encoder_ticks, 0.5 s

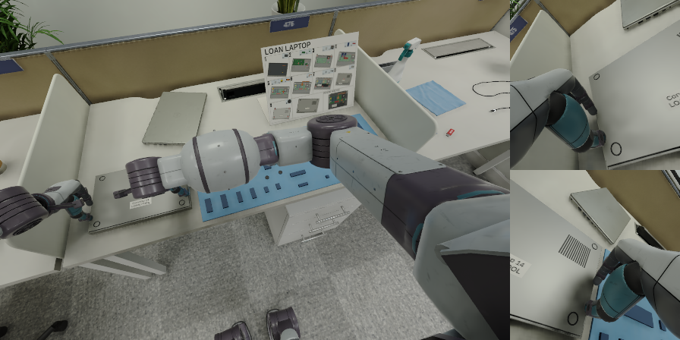R joints 79 15 -89 106 24 -103 91, 576 115 794, -8 -15 -99, 99 -14 -6, 20, tips 21 30 154, 22 86 155, 9 54 93. L joints 75 78 -85 118 30 -53 70, 578 429 793, -6 8 -100, -99 -13 5, 19, tips 21 -30 153, 22 -86 154, 9 -54 93. Torso joints 485. Base. Head -17 58. Camera 179 -20 1435, 51 -15 -85, -29 -96 0
2945,2216,1035,3255,2322,873,3081,20,21,30,154,22,86,155,9,54,93,2897,2936,1084,3389,2387,1443,2840,19,21,-30,153,22,-86,154,9,-54,93,485,0,0,2048,1859,2705

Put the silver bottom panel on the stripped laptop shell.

2945,2225,1036,3264,2321,879,3077,20,21,30,154,22,86,155,8,54,93,2896,2941,1085,3385,2395,1457,2830,19,22,-30,153,23,-85,154,9,-54,93,485,0,0,2048,1860,2706
